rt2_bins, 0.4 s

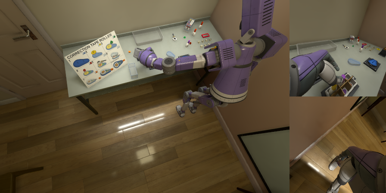R 76 -242 410, 48 19 -86, -87 -1 -49, 96, tips 15 -12 123, 21 106 124, 4 106 125, -13 107 122. L 396 476 910, -26 -60 -76, -93 38 1, 11, tips 15 -28 125, 15 -65 125, 6 -44 72, -10 -41 65. Base. Camera -333 856 1917, 34 -16 -93, -31 -95 5

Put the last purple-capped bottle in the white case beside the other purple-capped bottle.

0 128 128 128 128 128 128 0 128 128 128 128 128 128 128 128 128 128 128 128 159 49 132 127 128 90 225 128 128 128 128 128 128 128 128 129 128 128 128 128 128 128
